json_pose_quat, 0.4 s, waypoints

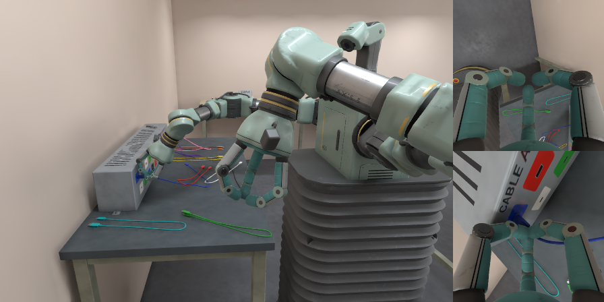R 710 -109 106, 58 -2 -82, -82 3 -58, 0, tips 0 -7 132, 7 3 131, -6 2 133. L 418 410 269, 36 13 -93, 87 32 38, 12, tips 0 14 132, 12 -7 132, -12 -7 133. Base. Camera 459 829 487, -4 -95 -30, -100 4 -2
{"right": {"position": [0.710, -0.109, 0.106], "rotation": [0.209, -0.662, 0.686, -0.220], "gripper": 0.000, "thumb": [0.000, -0.007, 0.132], "index": [0.007, 0.003, 0.131], "middle": [-0.006, 0.002, 0.133]}, "left": {"position": [0.418, 0.410, 0.269], "rotation": [0.113, 0.561, 0.805, 0.156], "gripper": 0.012, "thumb": [0.000, 0.014, 0.132], "index": [0.012, -0.007, 0.132], "middle": [-0.012, -0.007, 0.133]}, "base": [0.000, 0.000, 0.000]}

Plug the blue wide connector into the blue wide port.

{"right": {"position": [0.727, -0.112, 0.106], "rotation": [0.212, -0.661, 0.685, -0.223], "gripper": 0.018, "thumb": [0.000, 0.010, 0.116], "index": [-0.016, -0.009, 0.108], "middle": [0.020, -0.012, 0.105]}, "left": {"position": [0.419, 0.410, 0.269], "rotation": [0.112, 0.562, 0.805, 0.156], "gripper": 0.013, "thumb": [0.000, 0.014, 0.133], "index": [0.012, -0.007, 0.133]}, "base": [0.000, 0.000, -0.001]}
